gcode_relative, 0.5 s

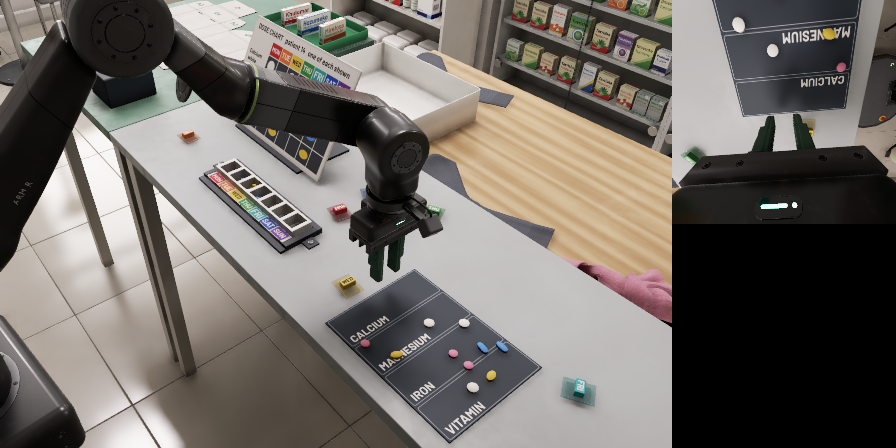R 625 -272 58, 0 0 -100, -99 10 0, 25. Base. Camera 80 -722 729, 54 55 -64, 71 -70 -1

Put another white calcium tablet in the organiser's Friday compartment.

G91 G1 X-2.7 Y-91.2 Z-9.1
